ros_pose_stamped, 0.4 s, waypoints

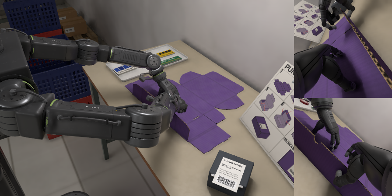R 612 -82 55, 6 22 -97, 91 39 15, 28, tips 14 11 90, 13 68 91, 5 36 62, -8 33 56, -18 33 50. L 650 35 13, 2 -2 -100, -32 95 -3, 81, tips 11 9 102, 18 -89 104, 4 -90 105, -11 -90 102, -24 -88 86. Base. Camera 125 -819 802, 35 72 -60, 89 -46 -3
right_pose: {position: {x: 0.6122, y: -0.0825, z: 0.0547}, orientation: {x: -0.542, y: -0.833, z: -0.111, w: 0.033}}
right_gripper: {position: 0.0284}
right_thumb: {thumb_x: 0.0141, thumb_y: 0.0112, thumb_z: 0.0904}
right_index: {index_x: 0.0130, index_y: 0.0681, index_z: 0.0912}
right_middle: {middle_x: 0.0050, middle_y: 0.0364, middle_z: 0.0623}
right_ring: {ring_x: -0.0085, ring_y: 0.0333, ring_z: 0.0556}
right_little: {little_x: -0.0182, little_y: 0.0332, little_z: 0.0498}
left_pose: {position: {x: 0.6503, y: 0.0353, z: 0.0126}, orientation: {x: -0.163, y: 0.986, z: -0.013, w: 0.006}}
left_gripper: {position: 0.0806}
left_thumb: {thumb_x: 0.0112, thumb_y: 0.0088, thumb_z: 0.1019}
left_index: {index_x: 0.0177, index_y: -0.0891, index_z: 0.1042}
left_middle: {middle_x: 0.0042, middle_y: -0.0896, middle_z: 0.1047}
left_ring: {ring_x: -0.0105, ring_y: -0.0901, ring_z: 0.1021}
left_little: {little_x: -0.0237, little_y: -0.0879, little_z: 0.0857}
base: {forward: 0.0000, left: 0.0000, turn_left: 0.000}

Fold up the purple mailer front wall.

right_pose: {position: {x: 0.6397, y: -0.0823, z: 0.0443}, orientation: {x: -0.544, y: -0.830, z: -0.107, w: 0.055}}
right_gripper: {position: 0.0267}
right_thumb: {thumb_x: 0.0116, thumb_y: 0.0122, thumb_z: 0.0894}
right_middle: {middle_x: 0.0050, middle_y: 0.0364, middle_z: 0.0622}
right_little: {little_x: -0.0180, little_y: 0.0332, little_z: 0.0497}
left_pose: {position: {x: 0.6469, y: 0.0366, z: 0.0016}, orientation: {x: -0.161, y: 0.987, z: -0.008, w: 0.001}}
left_gripper: {position: 0.0704}
left_thumb: {thumb_x: 0.0160, thumb_y: 0.0069, thumb_z: 0.1030}
left_middle: {middle_x: 0.0051, middle_y: -0.0832, middle_z: 0.1077}
base: {forward: 0.0000, left: 0.0001, turn_left: -0.001}
